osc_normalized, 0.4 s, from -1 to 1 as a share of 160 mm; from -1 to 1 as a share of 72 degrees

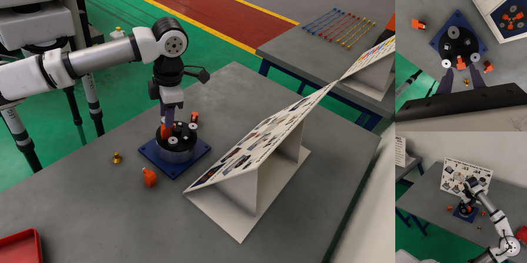R 680 111 993, 1 0 -100, 90 -43 1, 38. Base. Camera 1065 -232 1467, -44 55 -71, 70 70 12

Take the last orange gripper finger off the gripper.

[0.001, -0.006, -0.019, 0.001, 0.000, -0.004, 0.31, 0.000, 0.000, 0.000]
